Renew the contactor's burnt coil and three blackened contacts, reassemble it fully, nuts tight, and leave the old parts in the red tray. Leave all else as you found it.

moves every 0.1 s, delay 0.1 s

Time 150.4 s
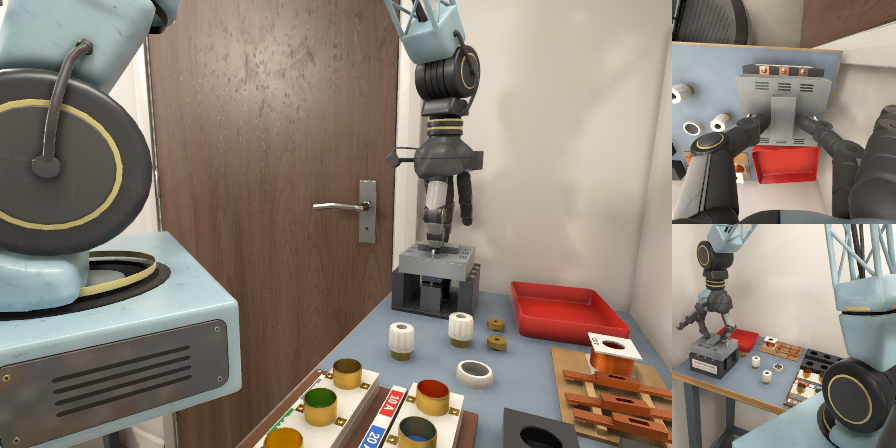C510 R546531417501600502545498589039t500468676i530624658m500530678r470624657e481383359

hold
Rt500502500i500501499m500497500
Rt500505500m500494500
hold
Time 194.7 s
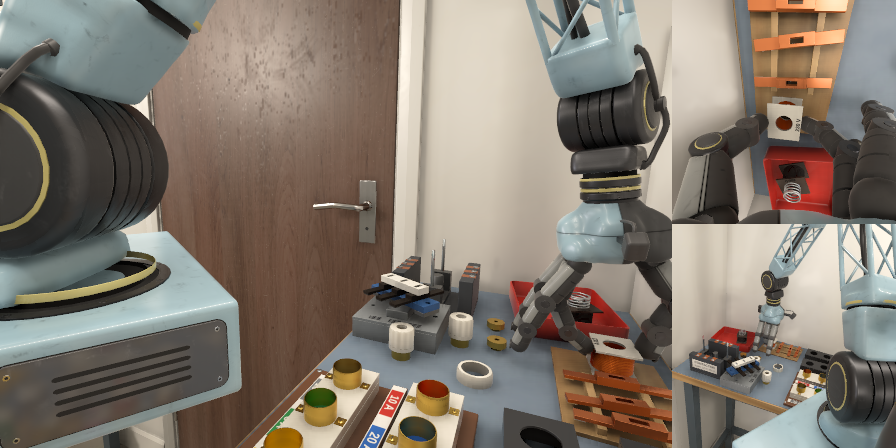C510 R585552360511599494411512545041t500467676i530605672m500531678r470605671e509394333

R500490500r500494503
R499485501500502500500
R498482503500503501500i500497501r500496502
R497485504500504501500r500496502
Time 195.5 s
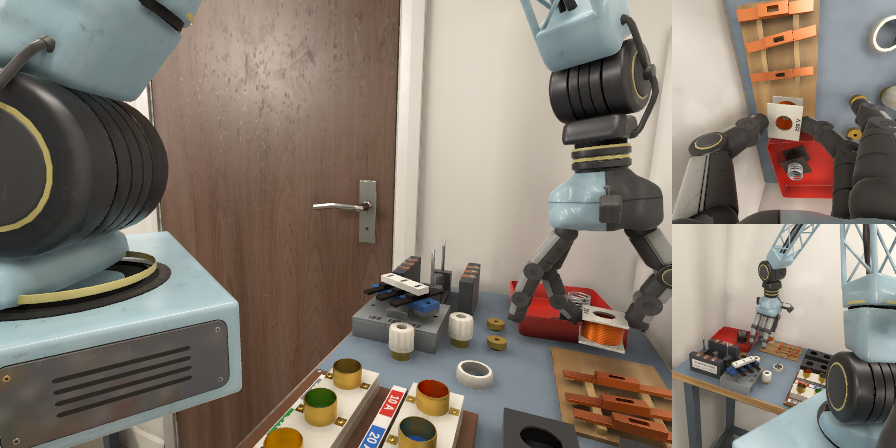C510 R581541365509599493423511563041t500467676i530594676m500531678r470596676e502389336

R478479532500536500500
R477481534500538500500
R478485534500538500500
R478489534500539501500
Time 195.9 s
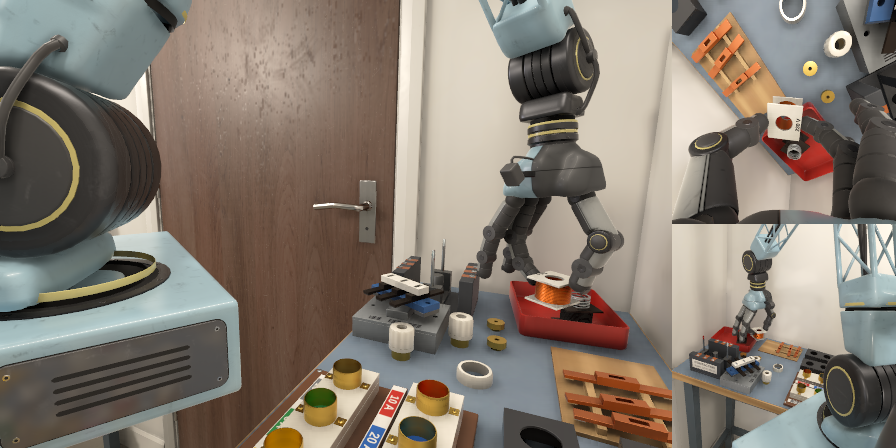C510 R572534379504599489467512594041t500467676i530594676m500531678r470596676e494386347

R477490534500540501500
R476491534500540500500
R476492534500539500500
R477492534500539500500
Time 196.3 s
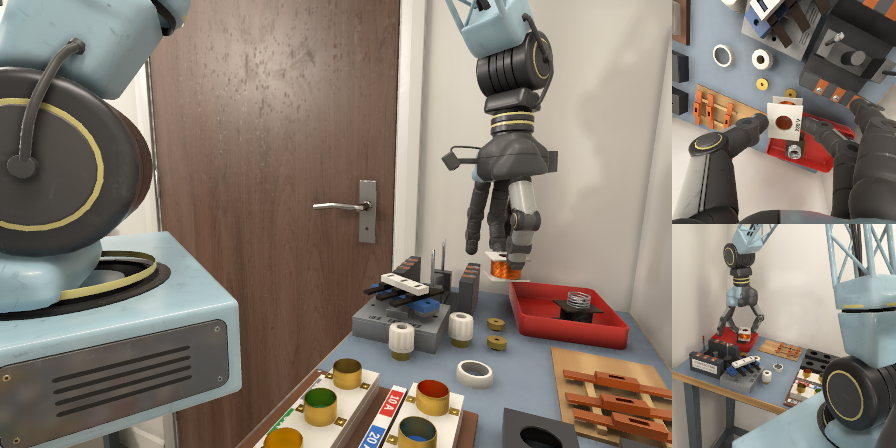C510 R562530394498599488525512596041t500467676i530594676m500531678r470596676e489385355

R477492535501540501500
R476492535501540501500
R477493533500539500500
R479499530500536500500
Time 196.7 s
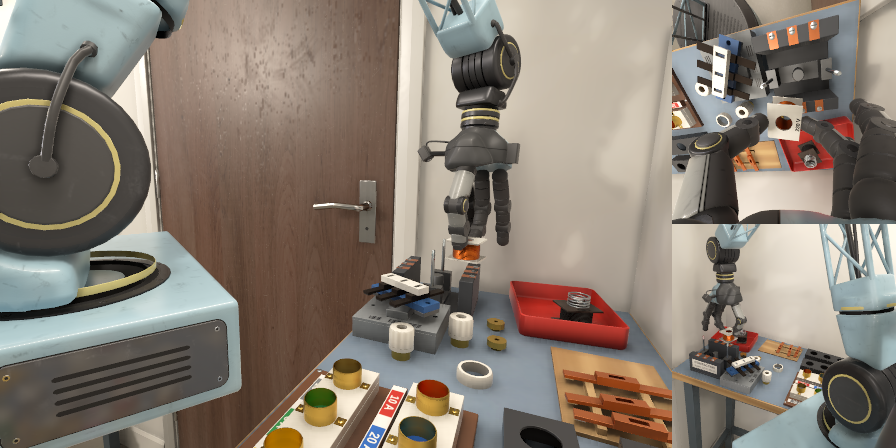C510 R552527409492599492574512566041t500467676i530594676m500531678r470596676e485385361

R482505526501531500500
R488515516501519501500
R495522507501508501500
R499521502
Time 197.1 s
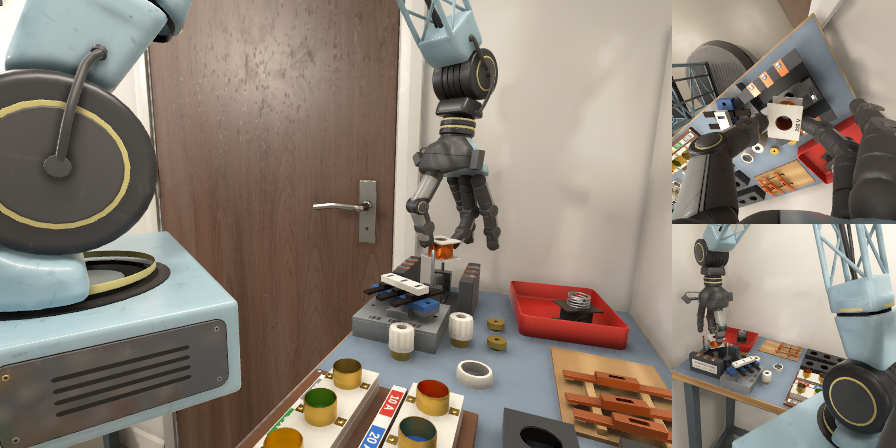C510 R546533416489599495591512540041t500467676i530594676m500531678r470596676e485387366

R500514500500501500500
R500505499
hold
hold
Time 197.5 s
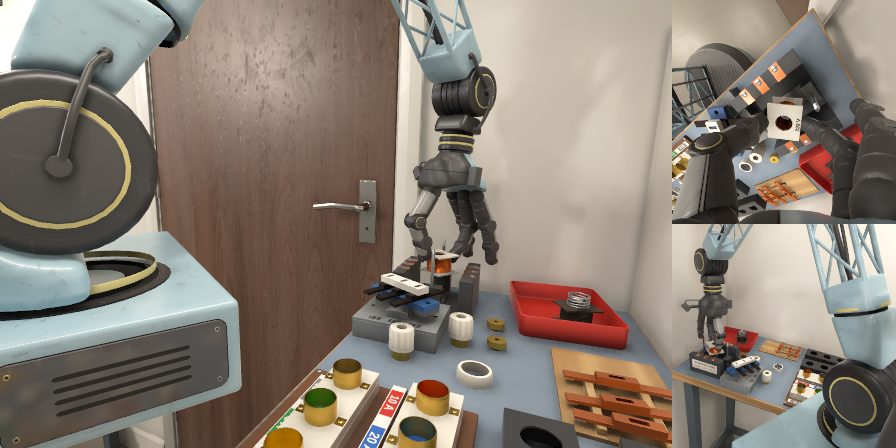C510 R546537416489599495591512539041t500467676i530594676m500531678r470596676e487388368

R500499500
hold
hold
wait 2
R499501500501499501500
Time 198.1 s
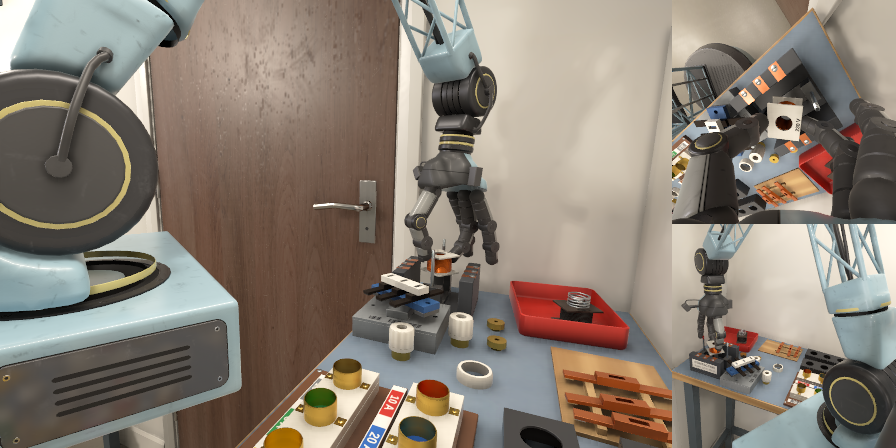C510 R546537416489599495591512539041t500467676i530594676m500531678r470596676e487388368

R499503499501499502500
R499506499
R500508500
R500512500
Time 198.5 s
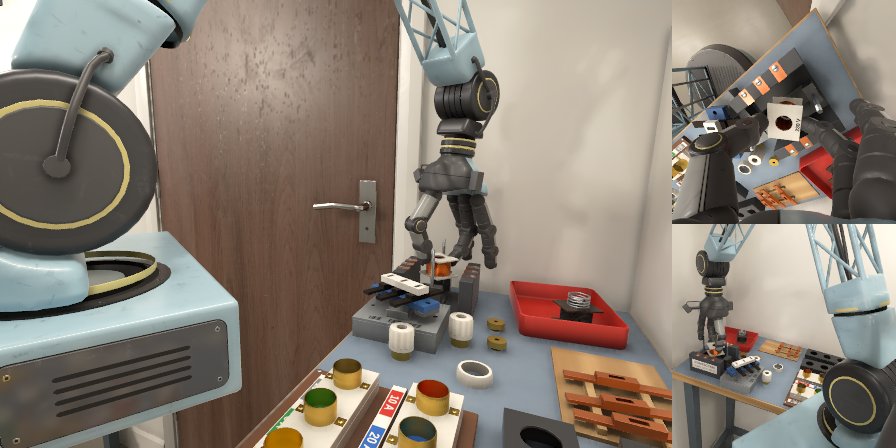C510 R546540416487599496591513540041t500467676i530594676m500531678r470596676e489389368

R500515500
R500517500
R499516500
R500512500
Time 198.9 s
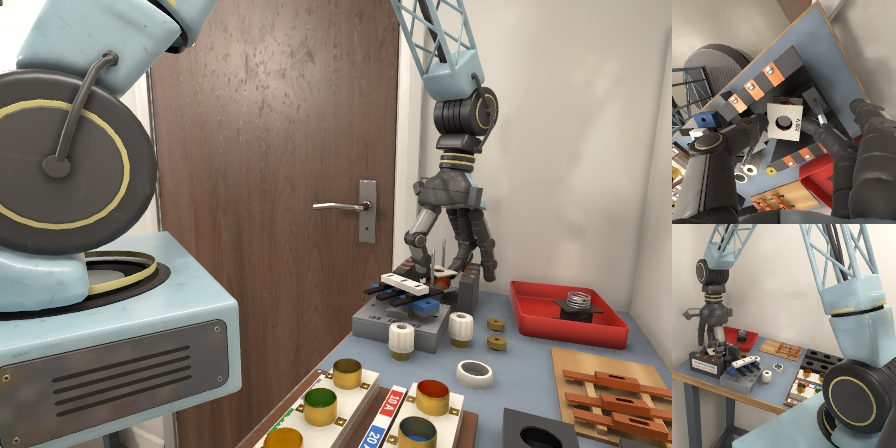C510 R546547416487599496591513540041t500467676i530594676m500530678r470596676e493392371

R500508499
hold
R501503500
hold
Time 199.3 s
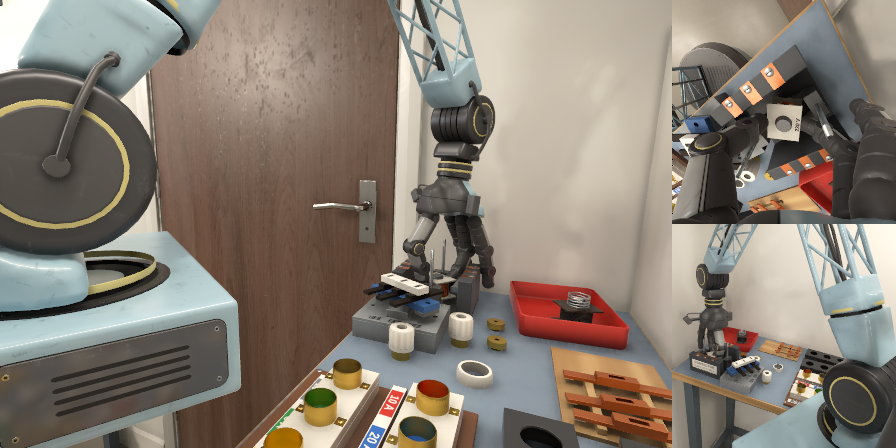C510 R545549416489599496591512540040t500466676i530594676m500530678r470596676e493392372

hold
hold
hold
hold
Rt500504499m500495499
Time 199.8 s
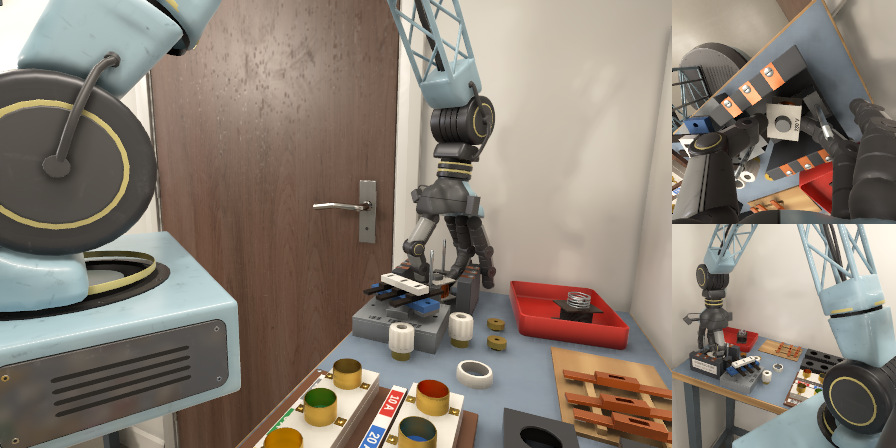C510 R546549416489599496591512540040t500466676i530594676m500529678r470596676e494392372

Rt500501500m500501500
Rt500499500
Rm500501500
Rt500499500m500502500
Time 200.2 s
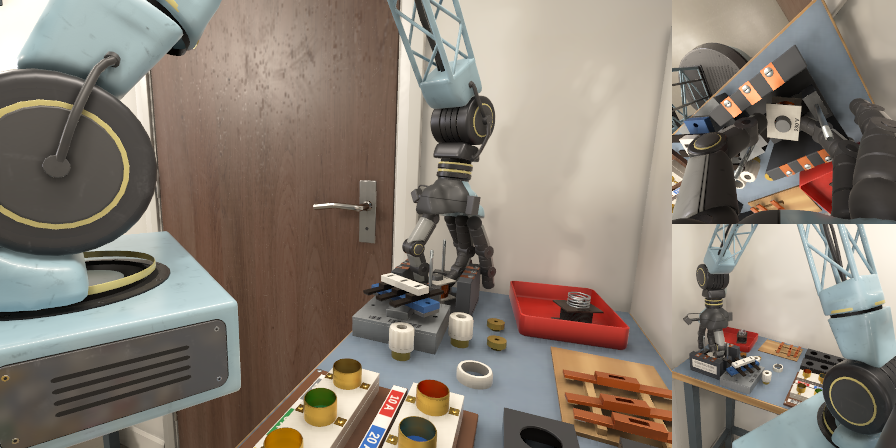C510 R545549416488599496591512540042t500464676i530594676m500530678r470596676e494392372

Rt500499500i500502499m500503500r500502499
Rt500496500m500507500
Rm500508499r500502499
Rm500509499r500502499
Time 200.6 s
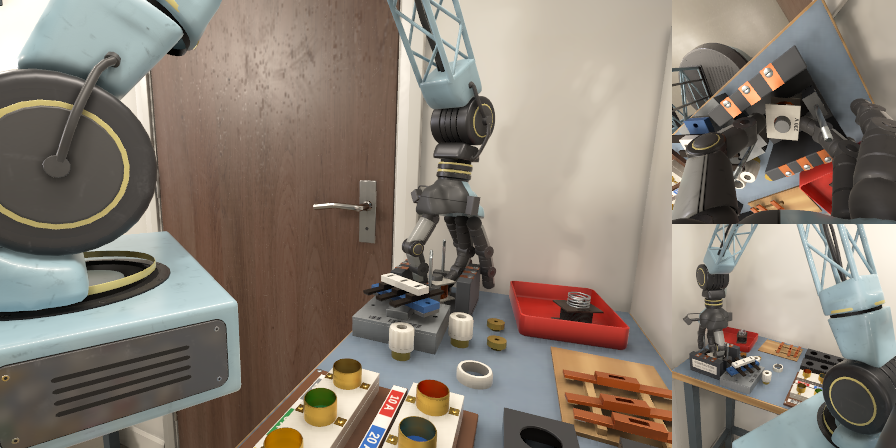C510 R545549416488599496591512540046t500462676i530596675m500530678r470598675e494392372

Rt500499500m500509500
Rt500501500m500510500
R502500500
Rm500510501
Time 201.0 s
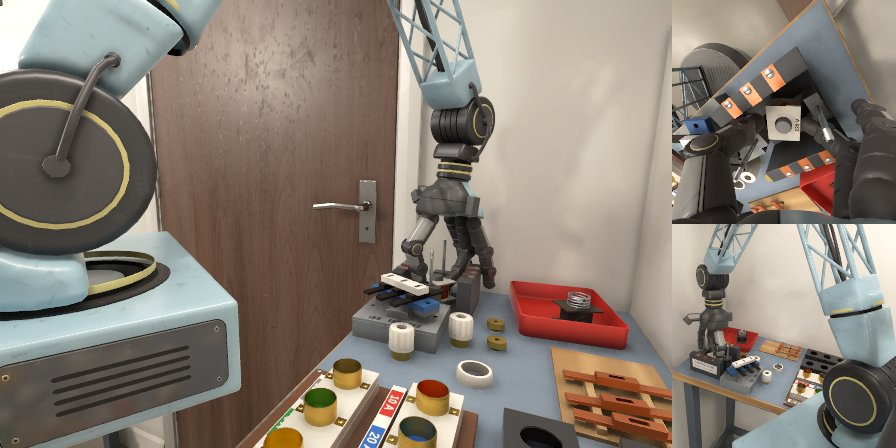C510 R545549416488599496591513540048t500461676i530596675m500532677r470600674e494393372

Rm500510501r500499501
Rm500510501r500498501
Rm500510501r500497502
Rm500510501r500496502
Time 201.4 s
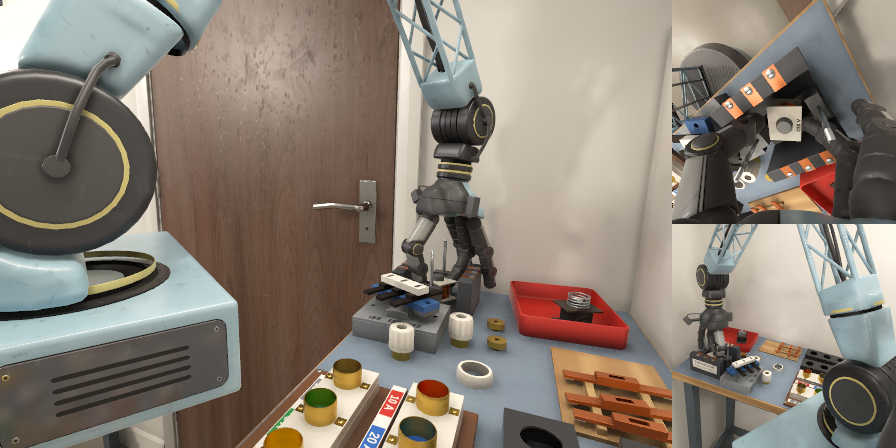C510 R545549416488599496591513540050t500462676i530596675m500534678r470601674e494393372

Rm500510501r500496502
Rm500510501r500495502
Rr500495503
R502497500r500495503
R501492500m500510500r500494503
R501481500r500494503
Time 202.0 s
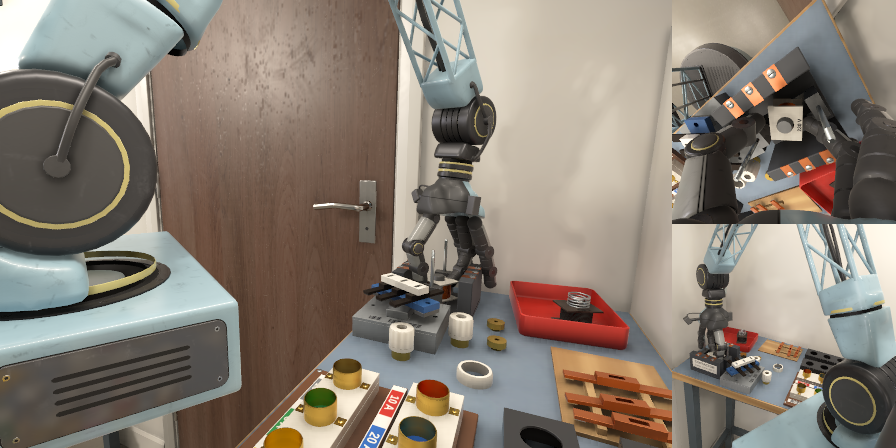C510 R546548416487599496591513540052t500462676i530596675m500537678r470600674e494392371

R501468500500501500500r500494503
R501465501500509499500t500502500i500529482m500497500r500526482
R503473503499522498500m500496500r500529480
R506481505499532498500m500495500
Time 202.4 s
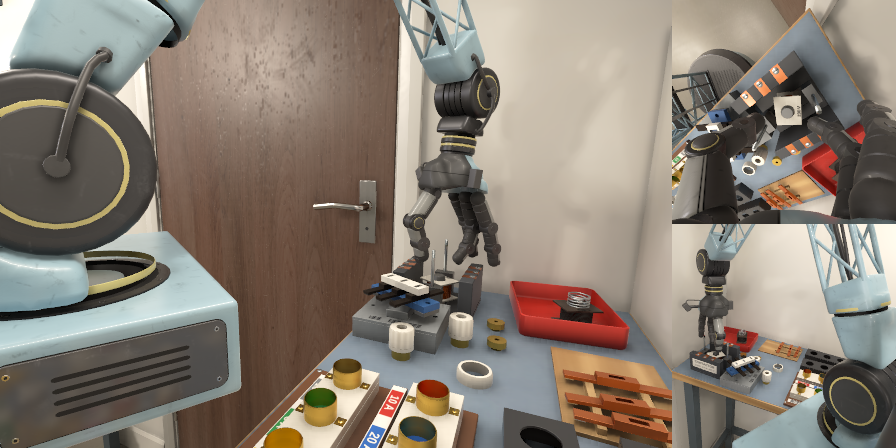C510 R547535417488599498596512525055t500463676i530618663m500540678r470615665e486387367

R506487506499537498500m500495500
R506490506498538497500m500495500
R506491506497538498500t500503499m500496499r500501500
R506491506497538498500t500501500m500499500r500501500
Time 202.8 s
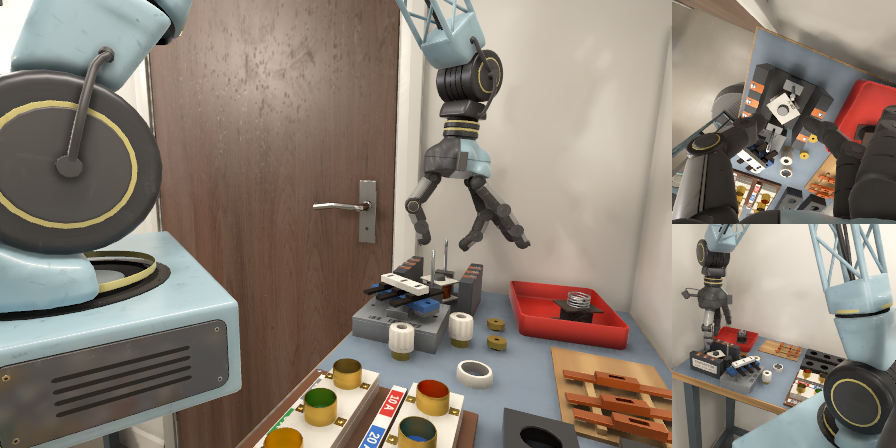C510 R550530420491600501593508463048t500464676i530624657m500535678r470625657e482386369

R507492506497538498500m500499500
R507493507497538498500t500499500
R507495507497538499500
R506497506497538500500
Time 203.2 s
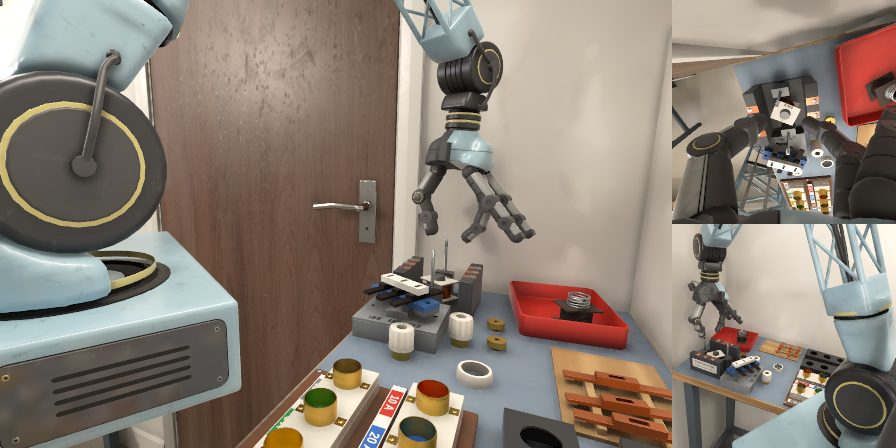C510 R552527422494600500564504423048t500464676i530624657m500535678r470624657e479387374

R507499506497537500500
R507501508497537500500
R507503507497538501500
R507508507497537501500
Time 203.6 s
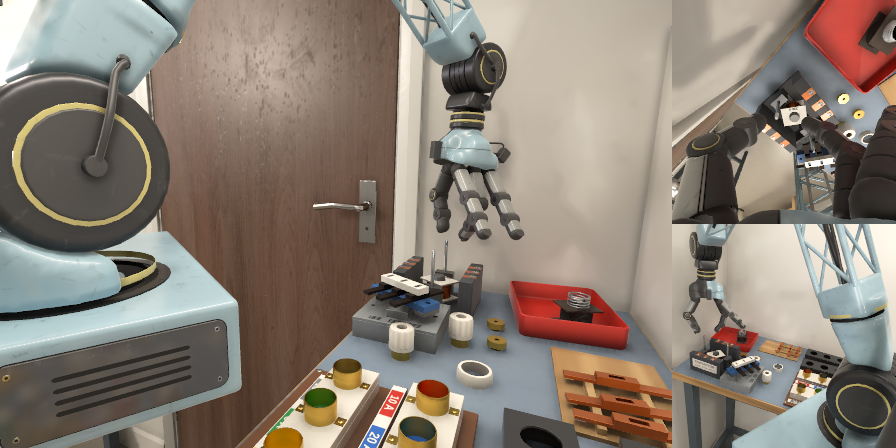C510 R555527425493600500512501401048t500464676i530624657m500534678r470624658e478389380

R507515506497534501500
R505523505498525501500
R503530502500512501500
R501530500
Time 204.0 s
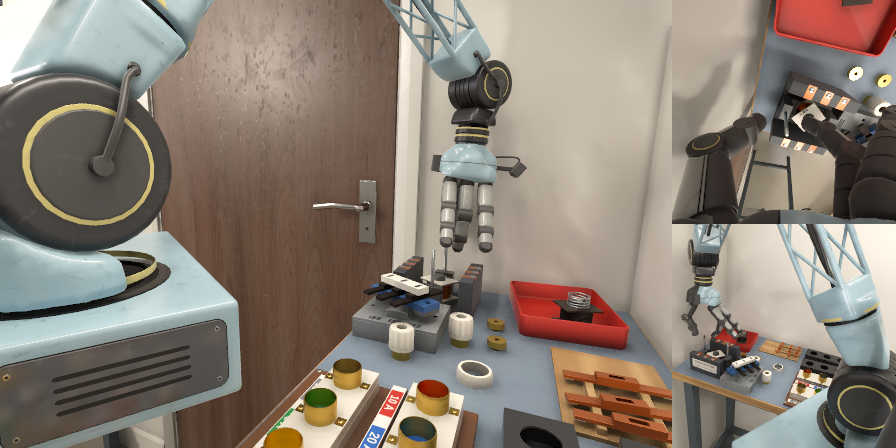C510 R557536427491600500476498403048t500464676i530624657m500534678r470624658e482395388

R500525499500500500500
R499518500
R499513500
R500507500
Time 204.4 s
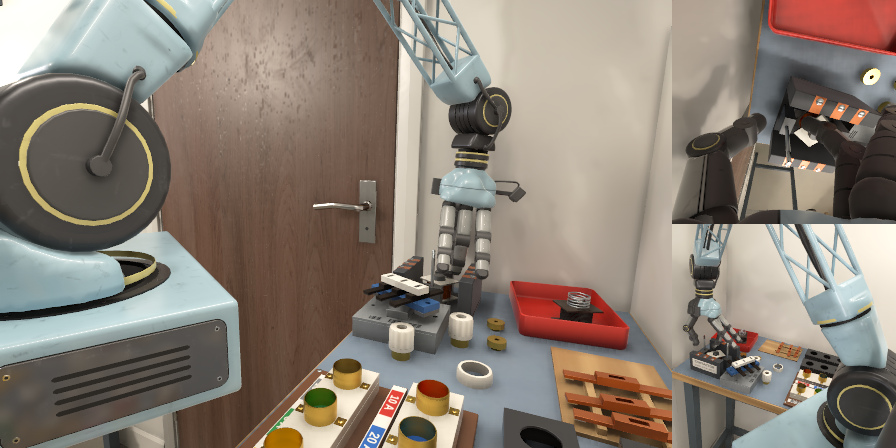C510 R557546427491600500476497403048t500464676i530624657m500534678r470624658e485398392

R500503500
hold
hold
hold
R498500496
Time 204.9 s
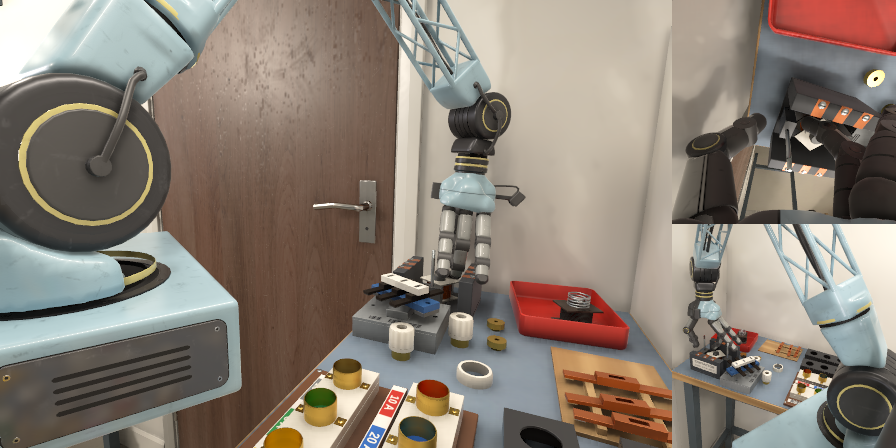C510 R557546427491600500476498403048t500464676i530624657m500534678r470624658e486398392

R496500493500501499500
R496499489500503499500
R495499488500504499500
R495500487499505498500
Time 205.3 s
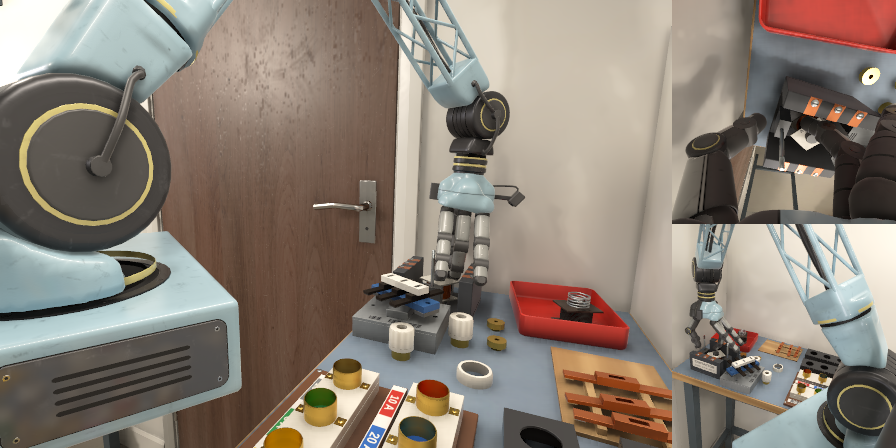C510 R556546423492600500472498404043t500464676i530624657m500530677r470624658e484396390

R494501486499507497500
R494501486498509497500m500508502
R496502487498510496500m500509502
R497502490499508497500m500508502
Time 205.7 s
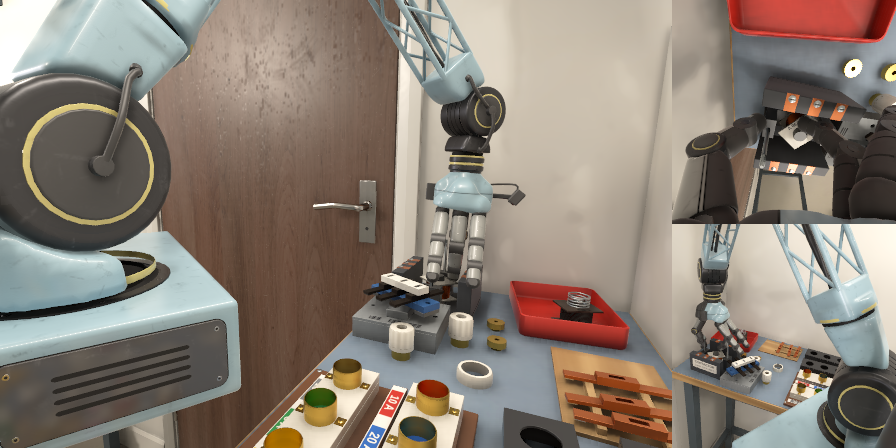C510 R554545418497600499461498408046t500462676i530624657m500531677r470624658e480394389

R498502493499506498500m500508502
R499503495t500503500
Rm500506502
hold
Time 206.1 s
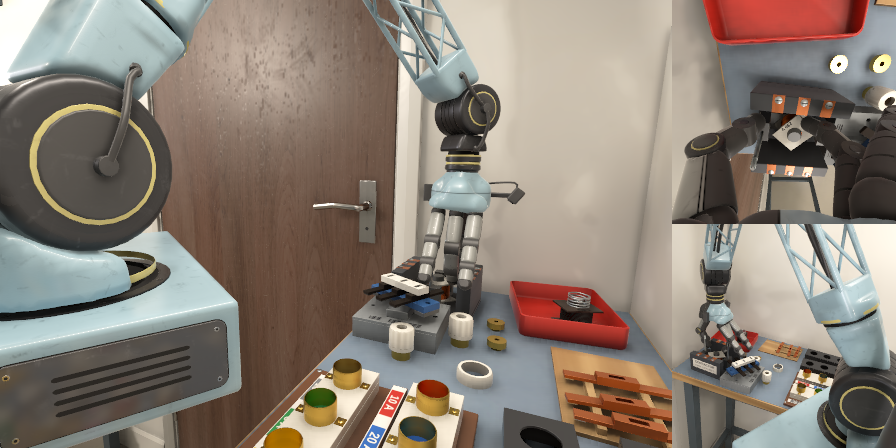C510 R554545416499600498456498410048t500463676i530624657m500534677r470624658e478393389

R500503499
R500502499
R500497499m500506502
R500490499
R500481500m500500501
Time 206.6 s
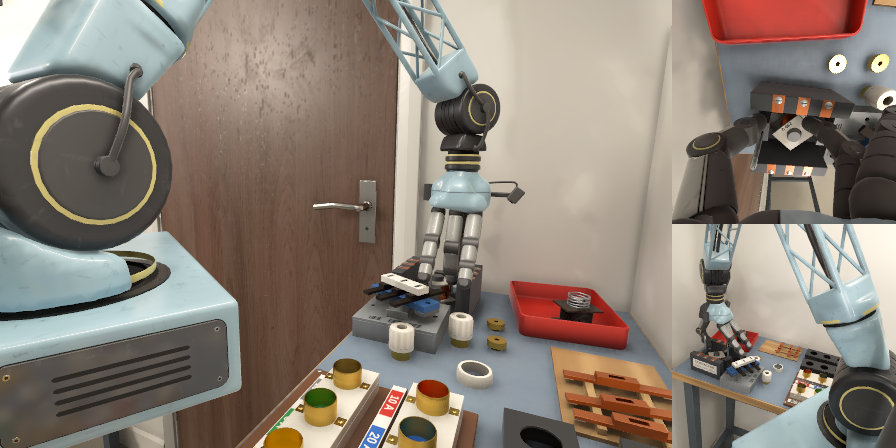C510 R553543416498600498456497410052t500464676i530624657m500539679r470624658e477393388

R500475500m500496499
R500479499t500499500m500495498
R500487500
R500495500
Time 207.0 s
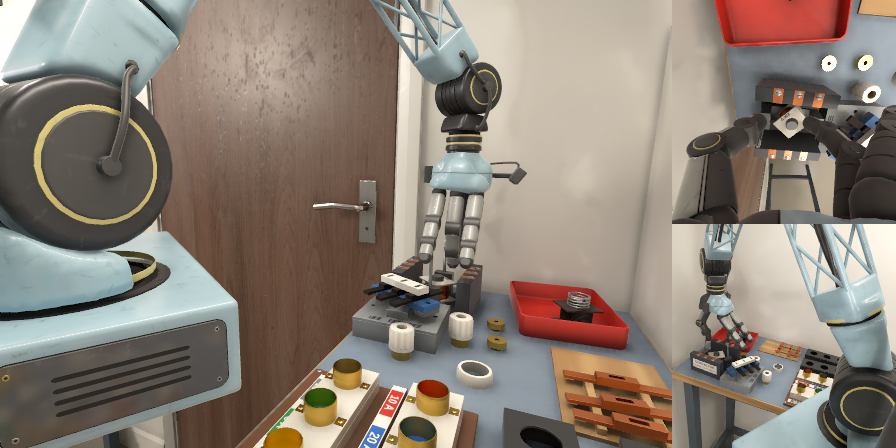C510 R553535416499600498456498410048t500464676i530624657m500535678r470624658e473389384

hold
hold
hold
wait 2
R502500504500499500500
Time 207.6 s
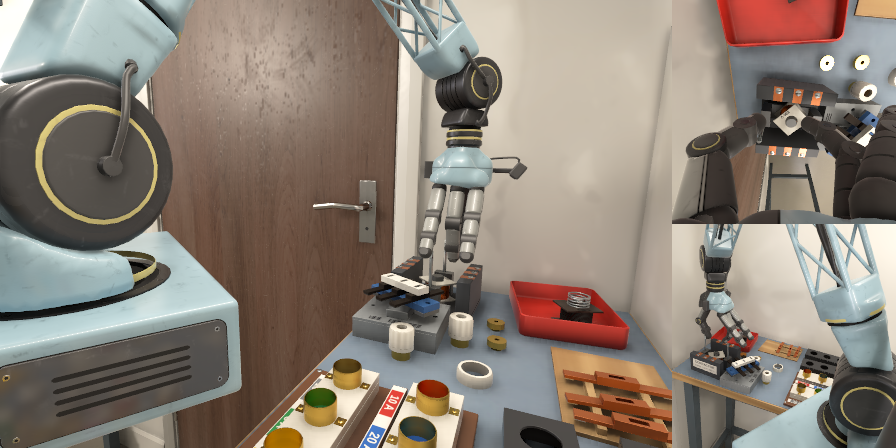C510 R553535416499600498456498410048t500463676i530624657m500534678r470624658e473389384

R504500510500496500500
R508501518500493501500
R510502523500490502500
R509507522500491502500
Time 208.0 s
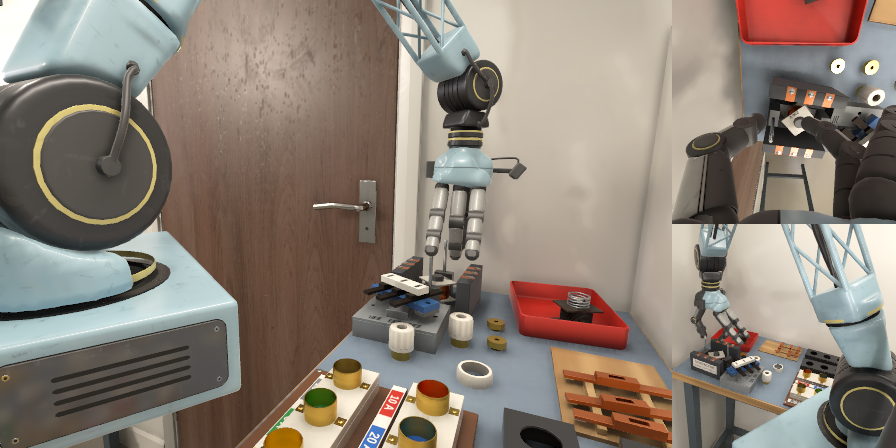C510 R557535424497600498467497406048t500463676i530624657m500534678r470624658e476392388

R507513516500493501500
R504517508501496500500
R501519502
R499515500
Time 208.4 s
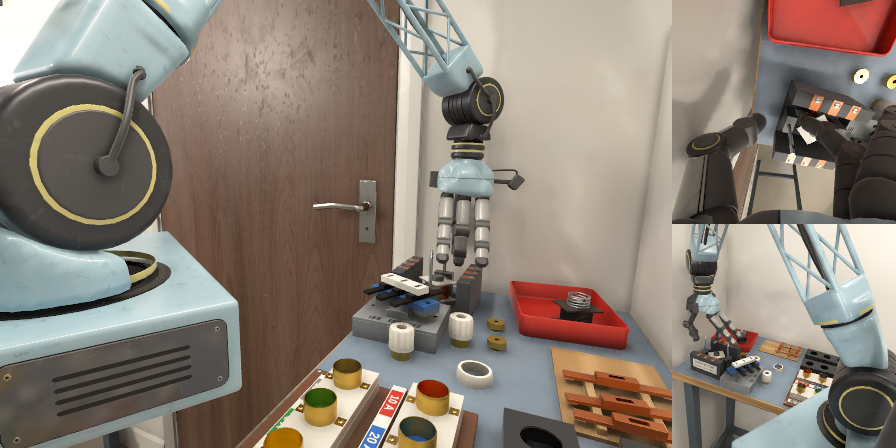C510 R558543427496600498472497404048t500463676i530624657m500534678r470624658e481397392

R499509500
R500504500
hold
hold
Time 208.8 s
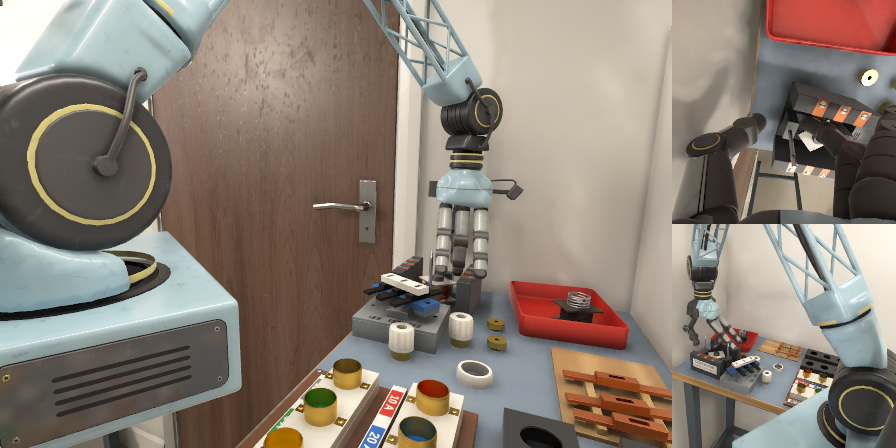C510 R558544427497600498471497404048t500463676i530624657m500534678r470624658e482397393

hold
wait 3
R500502500
R500504500
R500505499
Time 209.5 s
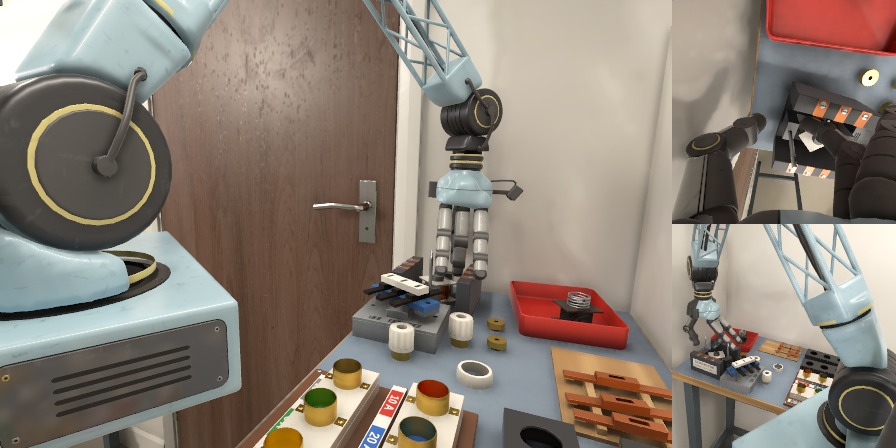C510 R558546427497600498471497404048t500463676i530624657m500534678r470624658e482398394

R500504499500499501500
hold
hold
hold
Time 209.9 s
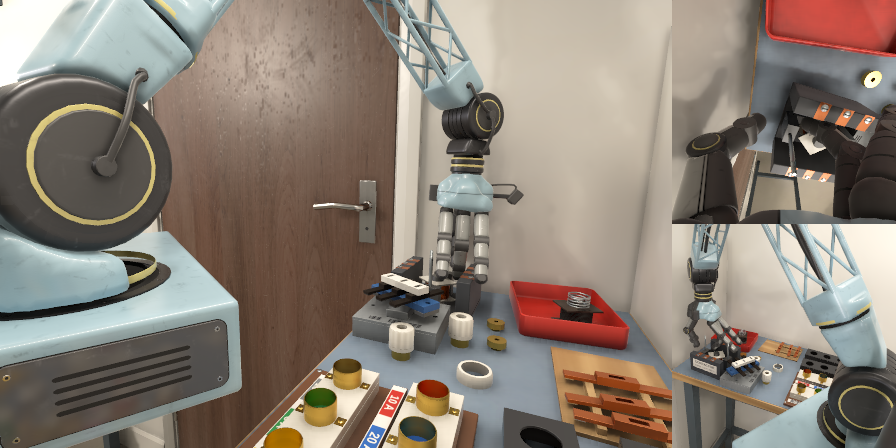C510 R558546427496600498472497404048t500463676i530624657m500534678r470624658e483398394

R498500497
R497500493500501501500
R496500491501501502500
R496500490501501502500
R496499489502503502500
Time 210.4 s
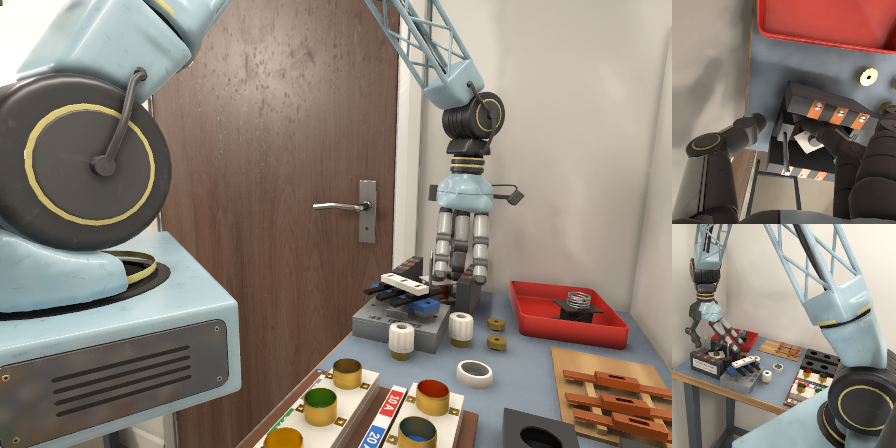C510 R557546424494600499471497404048t500463676i530624657m500534678r470624658e483397392

R496498489503506501500
R497499488504508500500m500501501
R496500488503508500500
R496500489502508500500m500507502
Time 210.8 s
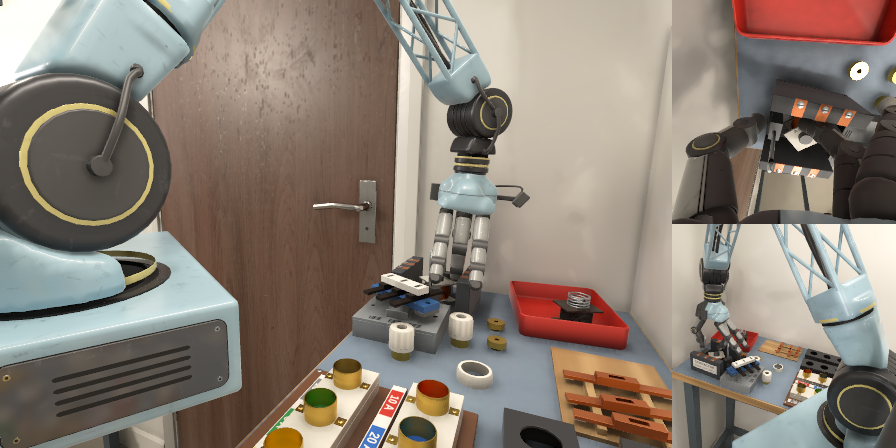C510 R556546420494600504463501407041t500463676i530624657m500528676r470624658e483394387

R495501489500507501500m500510503
R496502490499506502500m500512503
R497503493499505502500m500512503
Rm500512503
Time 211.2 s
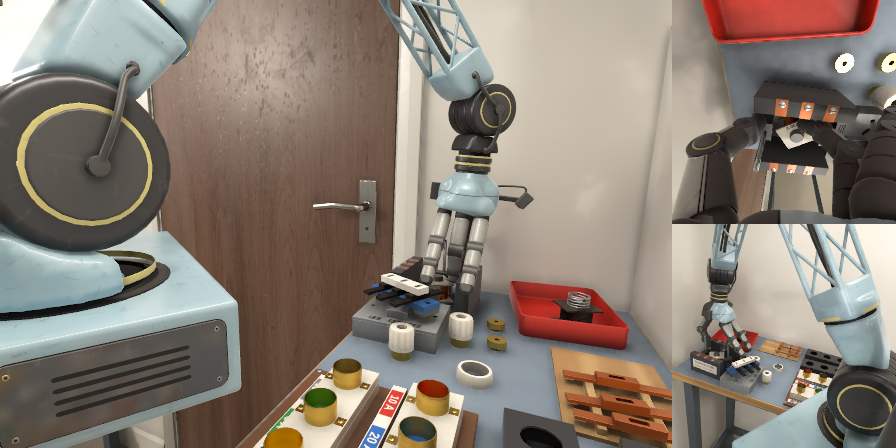C510 R554545416493600505454501411043t500463676i530624657m500530677r470624658e482393386

R499503498m500512503
Rm500513503
hold
Rm500511503
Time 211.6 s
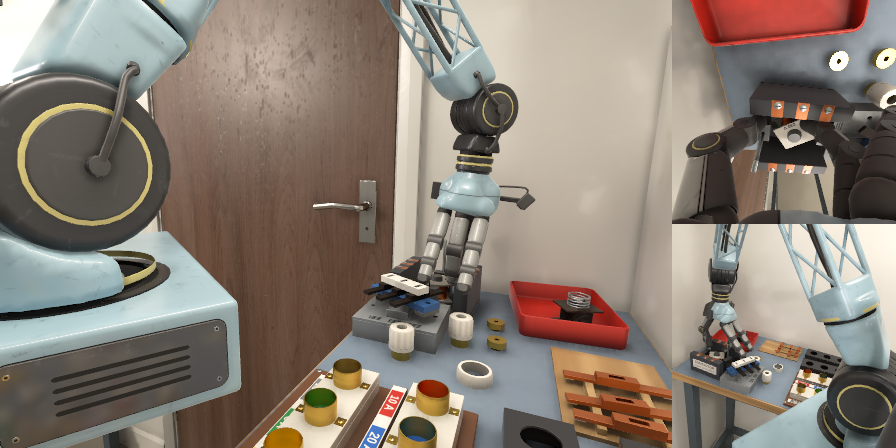C510 R554545415492600504453500412047t500463676i530624657m500534678r470624658e482394386

hold
R499501499
R499496499
R500488499m500502500
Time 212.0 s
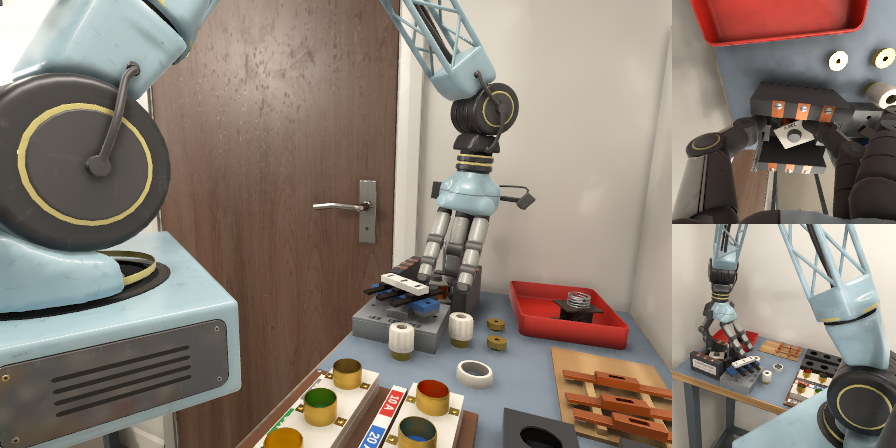C510 R554545415492600504453500412054t500463676i530624657m500541680r470624658e482393386

R500478500m500494498
R500476500m500492498
R500482500
R501489500
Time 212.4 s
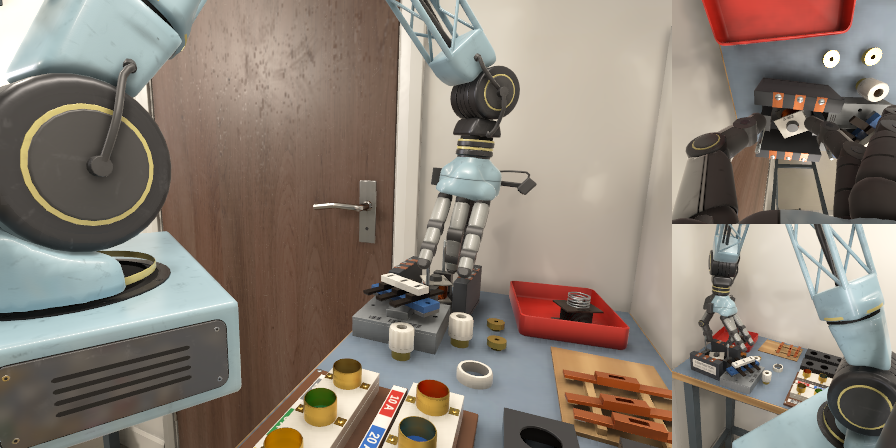C510 R554537415492600505453501412050t500463676i530624657m500536679r470624658e478390382

hold
hold
hold
R500500500
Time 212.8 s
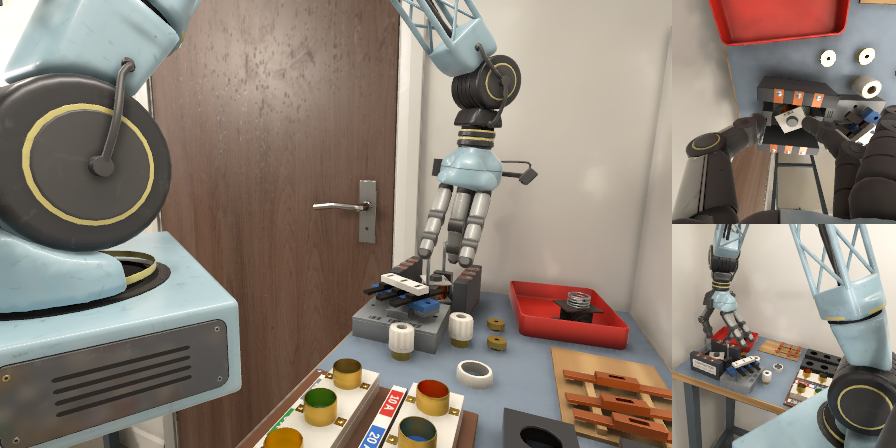C510 R554535415492600505453500412048t500463676i530624657m500535678r470624658e477389381

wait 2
R499495501
R498488501500501499500
R495482503499501498500
R492480505499502498500
R493484506498502498500
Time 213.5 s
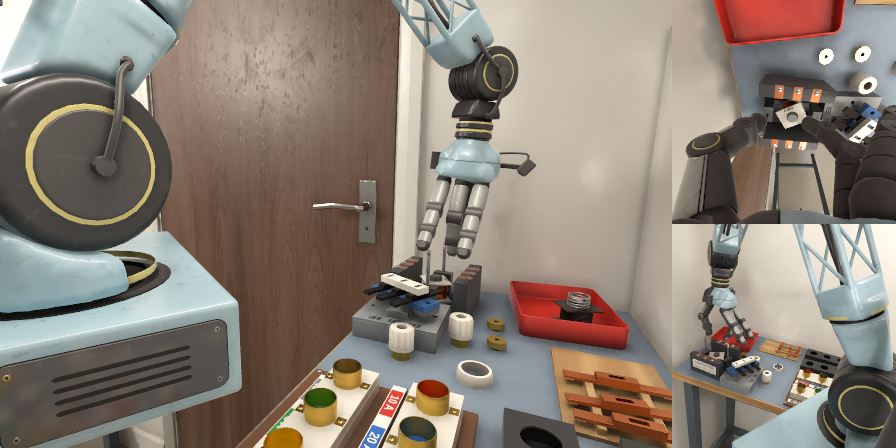C510 R553529416494600504452501412048t500463676i530624657m500535678r470624658e472387379

R493491505
R492497506498502498500
R490499508498503497500
R488499509498503497500
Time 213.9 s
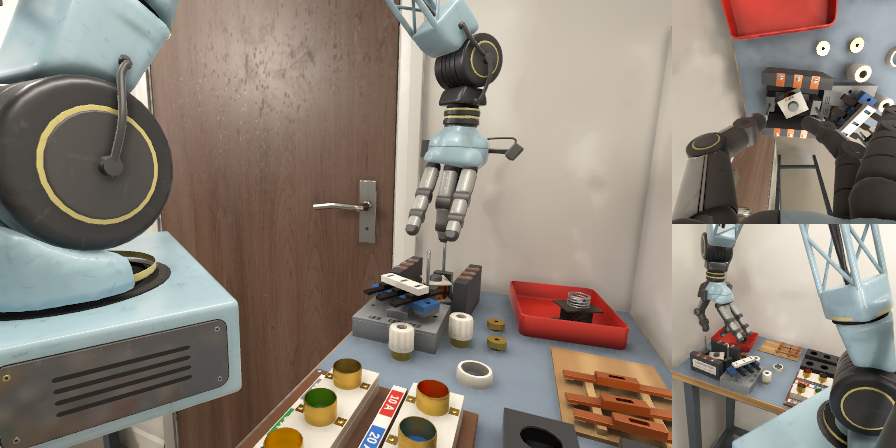C510 R549526419497600502449500414048t500463676i530624657m500535678r470624658e468385378

R488500508498503498500
R490501507498503498500
R492503507498502498500
R491512507498502498500
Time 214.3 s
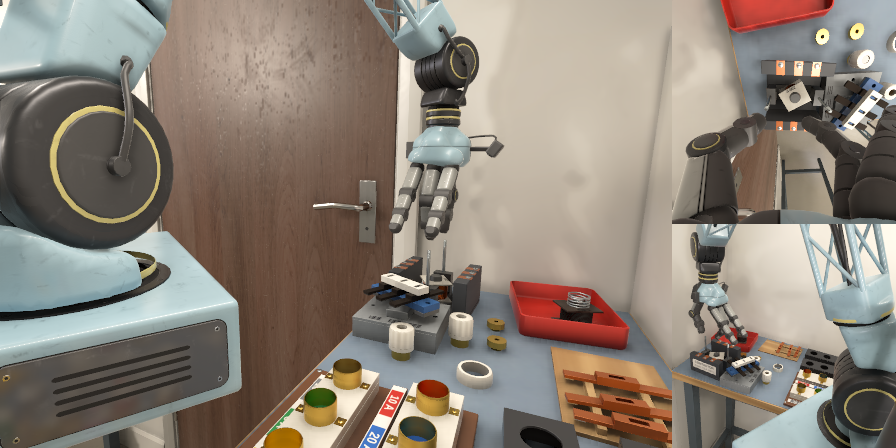C510 R545526422501600499445500416048t500463676i530624657m500535678r470624658e464385380

R490522508498503498500
R492528506498502498500
R495529503
R499525501
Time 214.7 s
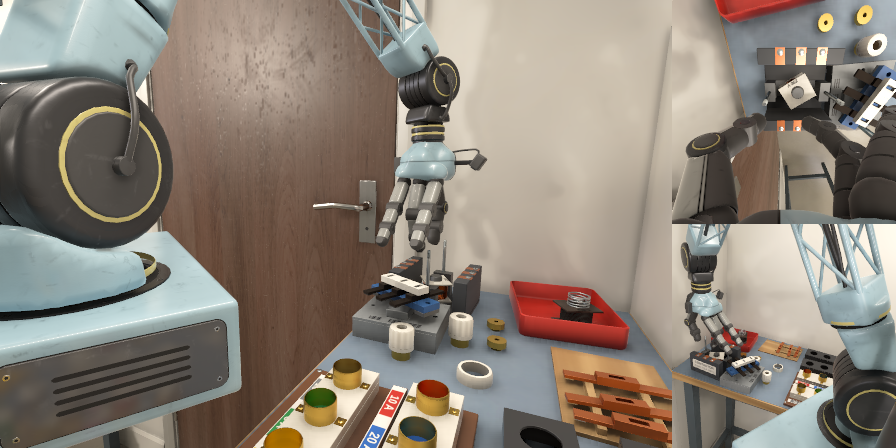C510 R541537425503600496443499418048t500463676i530624657m500535678r470624658e464388387

R500519500
R499514500
R499512500
R500510500
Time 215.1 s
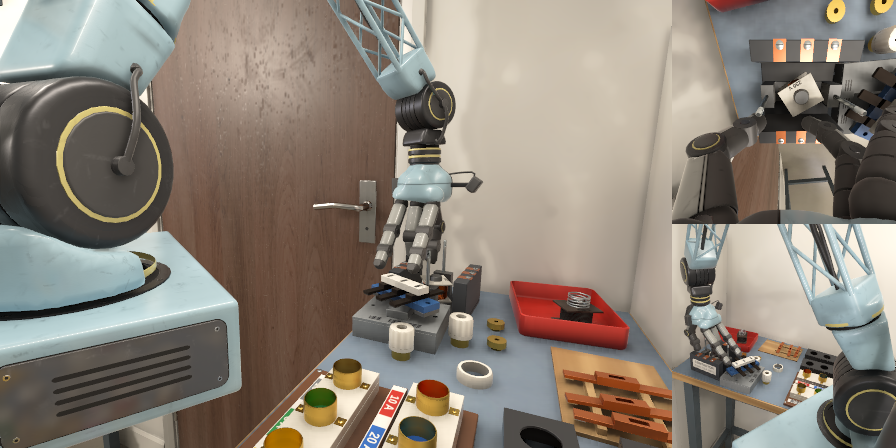C510 R541543425503600496443499418048t500463676i530624657m500535678r470624658e467391391

R501508500
R500504499
hold
hold
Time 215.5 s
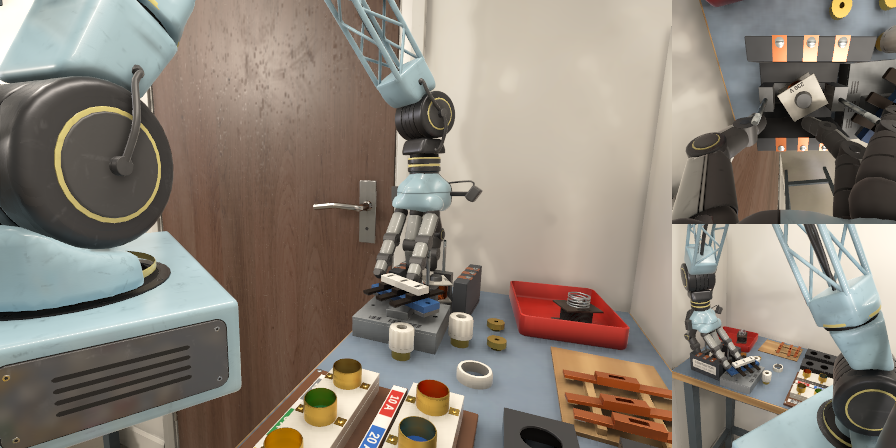C510 R541546425503600496443499418048t500463676i530624657m500535678r470624658e468392392

R500500500
R501500501500501500500
R502500502501503499500
R503500503501504499500
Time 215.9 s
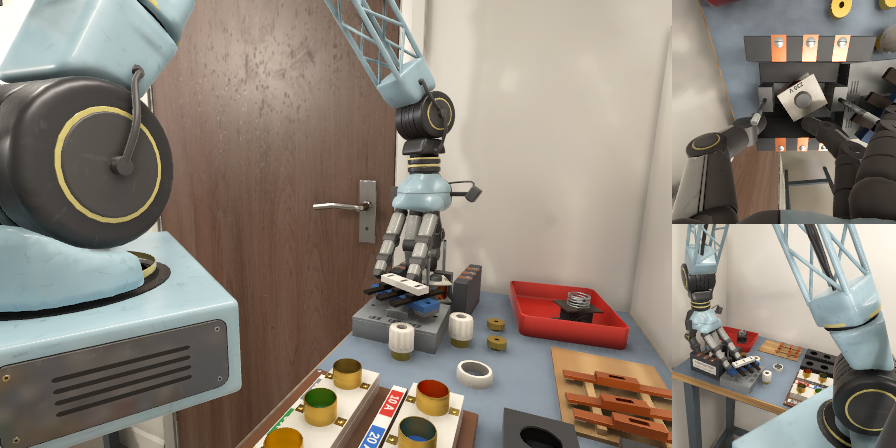C510 R541546425504600496442499418048t500463676i530624657m500535678r470624658e468392392

R504499504502505499500
R506499505502506499500
R506499505502506499500
R506500506501505499500m500497499
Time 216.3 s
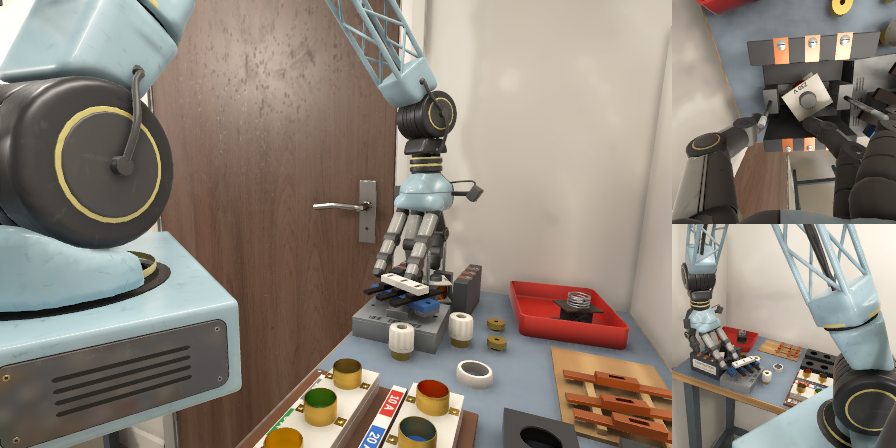C510 R543546427505600499435502424050t500463676i530624657m500537678r470624658e468393393

R506500506500505499500
R506500506500505498500m500495499
R505501505500504498500m500494499
R504501504500503499500
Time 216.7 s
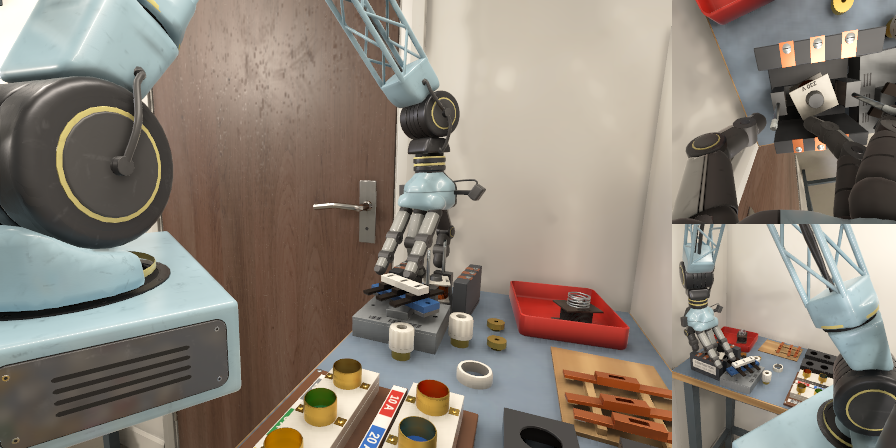C510 R546546429506600498431503428051t500463676i530624657m500538678r470624658e468394396

R503501503m500493499
hold
Rm500494500
hold
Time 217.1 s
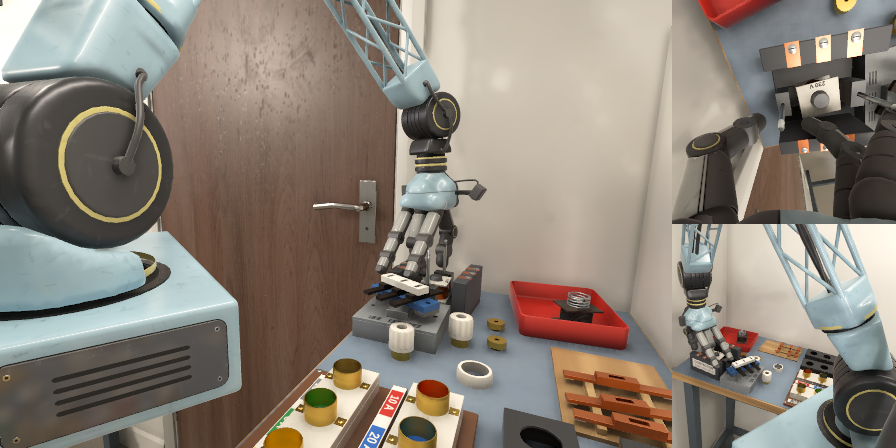C510 R547546430506600498430503429047t500463676i530624657m500533677r470624658e468394396

Rm500498500
hold
Rm500501500
R500498500
